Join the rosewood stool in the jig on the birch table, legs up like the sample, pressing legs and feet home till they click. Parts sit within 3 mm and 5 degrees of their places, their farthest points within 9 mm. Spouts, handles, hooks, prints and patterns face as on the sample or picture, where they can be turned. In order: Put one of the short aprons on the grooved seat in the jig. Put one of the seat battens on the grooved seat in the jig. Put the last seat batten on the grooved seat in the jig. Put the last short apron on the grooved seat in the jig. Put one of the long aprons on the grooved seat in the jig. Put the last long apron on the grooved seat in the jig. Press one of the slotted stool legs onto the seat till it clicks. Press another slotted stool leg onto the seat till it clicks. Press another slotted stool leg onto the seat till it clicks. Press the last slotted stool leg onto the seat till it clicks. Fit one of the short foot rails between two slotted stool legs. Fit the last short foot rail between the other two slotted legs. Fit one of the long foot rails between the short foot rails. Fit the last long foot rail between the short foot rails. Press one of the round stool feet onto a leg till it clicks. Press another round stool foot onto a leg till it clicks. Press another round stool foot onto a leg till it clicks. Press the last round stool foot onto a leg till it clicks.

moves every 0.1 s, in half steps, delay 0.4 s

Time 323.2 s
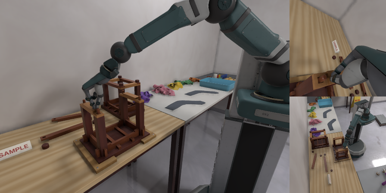C520 R446556381499600500400499503000t514541624i517550625m506544568e556469382

Rm500501498
R499526502
R499514502t502512496i502488495
R497496489t502504498i501496498m500500502
R495480474498498499500t501489500i499513501m500499507
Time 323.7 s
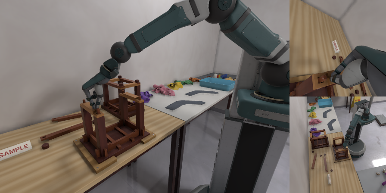C520 R446556381499600500400499503000t514541624i517550625m506544564e556469382

R491470445495498501500t501478501i498524502m500499507
R489472426492498502500i498523501m500500506
R487486420492498502500i499516499m500501504
R488496430493498500500m500500502
R492500451m500500502
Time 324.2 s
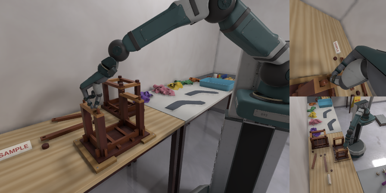C520 R445554377500600499400500502000t515536624i517555625m506544567e556468381

R496500472497500501500i500501500m500499502
R497500486
R499500495
hold
hold
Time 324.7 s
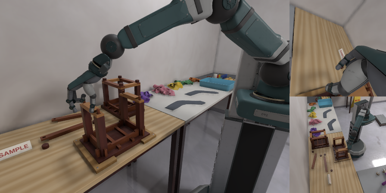C520 R443551361500600493400500501026t515518625i515576625m506544573e555470375

B502500498
B506500492
B514500483
B522499473
R498502499 B529499463
B536499456
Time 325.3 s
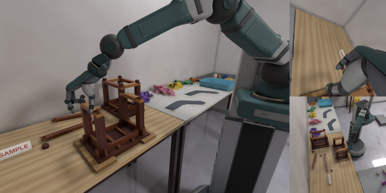C520 R442551360499600493400499501026t515518625i515576625m506543574e555470375

R501500503 B542498449
B548497440
R497502501 B553497433
B559496429
B562496424
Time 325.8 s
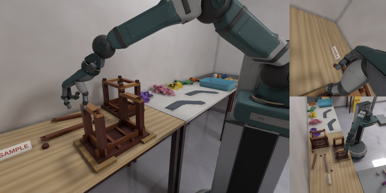C520 R432551371498600493401499513026t515518625i515576625m506543574e547470372

R499500502 B565495420
B567495418
R501500503 B569494415
B570494415
B570494415
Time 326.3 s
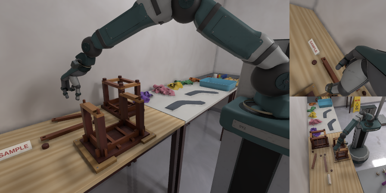C520 R415551398497600494407499538026t515518625i515576625m506543574e528470371

B569495418
B566495420
B564495421
B560495425
B556496432
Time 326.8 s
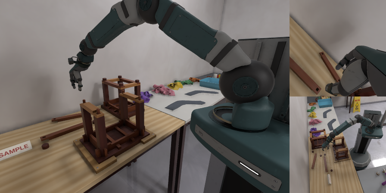C520 R405551436495600495423499564026t515518625i515576625m506543574e503470375

R500500500 B551496440
B546497446
B539497453
R501500498 B532498462
B525498470
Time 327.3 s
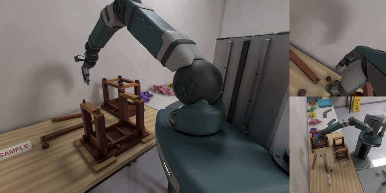C520 R406551470494600496443499582026t515518625i515576625m506543574e484470385

R501498498 B518499480
B510499488
R498498499
hold
R501500498
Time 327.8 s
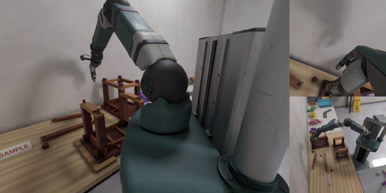C520 R410551488493600497456499590026t515518625i515576625m506543574e473470393

hold
hold
hold
hold
hold
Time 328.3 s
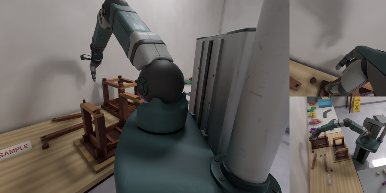C520 R409551489493600497457499590026t515518625i515576625m506543574e471470394

hold
R493508496500500500500
R486520492
R472538485499498502500
R459554480498498503500
R444572473497498505500
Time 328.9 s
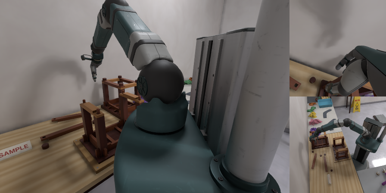C520 R410551489493600498457499591026t515518625i515576625m506543574e472470394

R437580469499498506500
R434586467499498506500
R434586467496498507500
R434586467496498507500
R435584468498500508500
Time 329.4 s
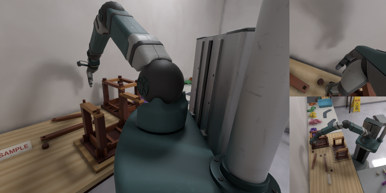C520 R402562485491599496456500590026t515518625i515576625m506543574e467475395

R435586465498498508500
R438586467497498505500
R447580472497498505500
R459572480
R477552488
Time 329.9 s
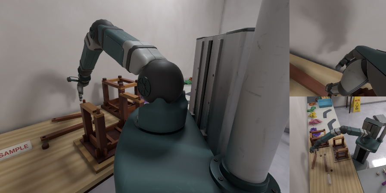C520 R384584477485599493455500589026t515518625i515576625m506543574e457489397

R490534494
R497516498
hold
hold
R501500498500500500500
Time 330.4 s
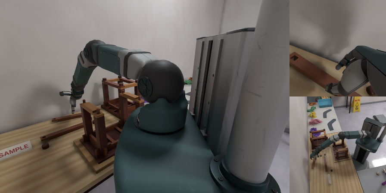C520 R373604471482598490454501589026t515518625i515576625m506543574e449506397

hold
R500506500
R500512500
R500524500
R500530500
R500528500
R500520500
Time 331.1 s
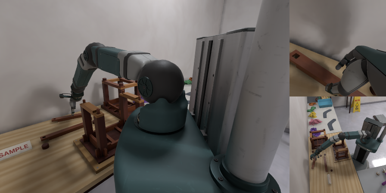C520 R372606471482598490454500589026t515518625i515576625m506543574e449508397

hold
hold
hold
Rt500507499i500495500
hold
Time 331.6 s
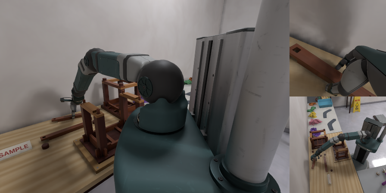C520 R372612471482598490454500589026t515518625i515576625m506543574e449513398

Rt500506500i500495500
Rt500504500i500495500
Rt500499500i500499500
Rt500503499i500496499m500500499
Rt501508498i501492498m500500497
Rt501512497i501488497
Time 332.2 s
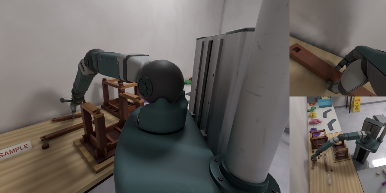C520 R372612471482598490454500589018t515524624i515571625m506543574e449513398

Rm500500497
Rt501512497i502488497m500500497
Rm500500497
Rm500500497
Rt501511498m500500497
R500496500
R500486500m500500497
R504472498
